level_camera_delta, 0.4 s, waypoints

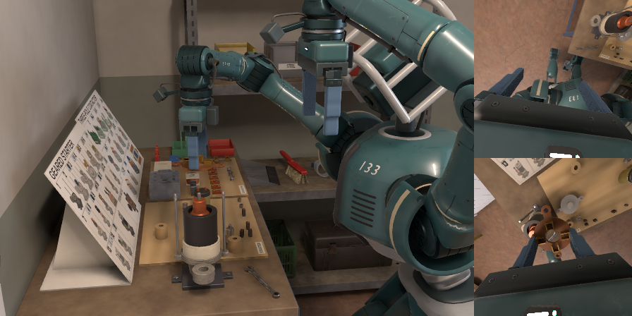R -88 366 1102, 0 100 0, 16 0 99, 63. L 127 208 825, 0 100 0, -14 0 99, 110. Base. Camera 625, 0 32 95, 100 1 0

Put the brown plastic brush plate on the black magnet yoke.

R505514444500471500493 L500499499500500500500 B499500500
